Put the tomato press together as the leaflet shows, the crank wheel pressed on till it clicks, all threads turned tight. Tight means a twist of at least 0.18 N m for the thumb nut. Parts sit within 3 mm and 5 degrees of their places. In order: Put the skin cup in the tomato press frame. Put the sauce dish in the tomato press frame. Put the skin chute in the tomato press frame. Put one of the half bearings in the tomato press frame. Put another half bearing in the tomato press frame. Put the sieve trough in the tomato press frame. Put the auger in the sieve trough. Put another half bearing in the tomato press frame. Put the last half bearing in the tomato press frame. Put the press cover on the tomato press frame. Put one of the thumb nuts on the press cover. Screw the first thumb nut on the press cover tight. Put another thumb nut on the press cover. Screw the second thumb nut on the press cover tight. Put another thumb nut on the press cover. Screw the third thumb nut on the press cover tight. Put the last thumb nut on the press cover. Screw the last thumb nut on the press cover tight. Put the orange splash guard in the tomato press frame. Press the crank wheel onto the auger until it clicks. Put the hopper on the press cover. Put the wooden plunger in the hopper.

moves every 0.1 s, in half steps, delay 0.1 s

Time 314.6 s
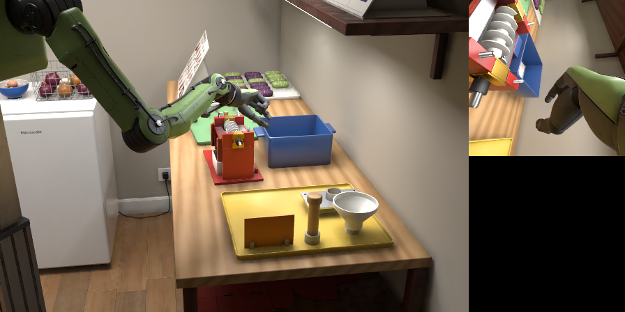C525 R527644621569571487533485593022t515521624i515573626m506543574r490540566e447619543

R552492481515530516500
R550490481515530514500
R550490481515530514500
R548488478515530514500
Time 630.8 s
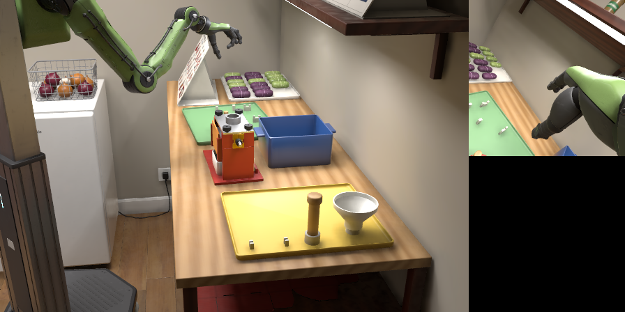C525 R492615737535592520571460559096t515493624i521603625m504607625r488589624e421622666

Rm500499500
Rt500497499
R502508502498500502500
R506538508496500508500
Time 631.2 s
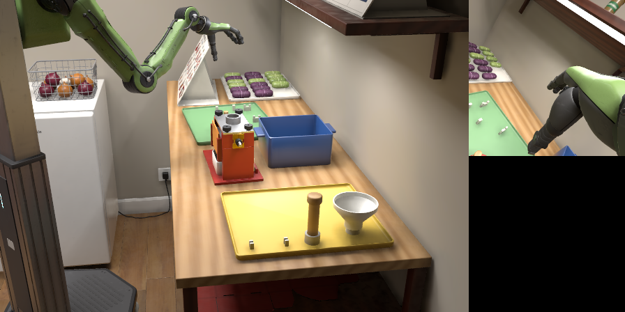C525 R492615737535592519571461559096t515488623i521606624m504607625r488606622e421622666

R510568514494502514500
R509590518491502518500
R507598518489502520500
R502604516487502520500
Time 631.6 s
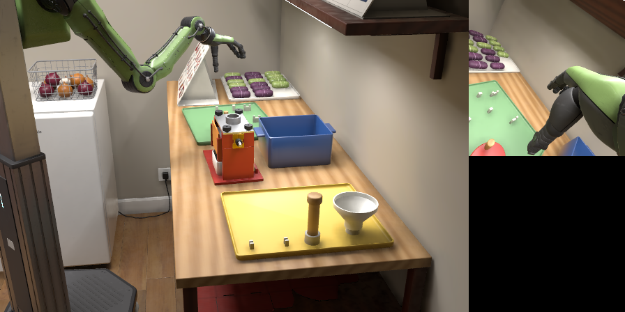C525 R493633740523596513575474560096t515488623i521606624m504607625r488606622e420622669

R496604512487500520500
R488604510487500520500
R484604506489502520500
R480602503489502520500
